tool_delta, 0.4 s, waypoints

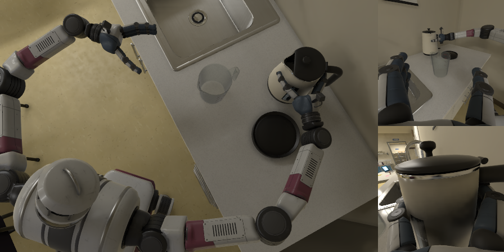R 382 959 387, -13 2 99, 99 1 13, 123, tips 0 -72 146, 23 66 147, 0 69 146, -23 73 147. L -149 909 452, 95 8 -30, -31 8 -95, 126, tips 0 76 145, 23 -74 146, 0 -74 147, -23 -74 147. Camera 1135, 0 98 21, 100 0 0

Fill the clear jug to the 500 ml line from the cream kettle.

R504498499500500499485t500529506i500479503m500477504r500484505 L501502498500500500500t500500500i500500500m500500500r500500500
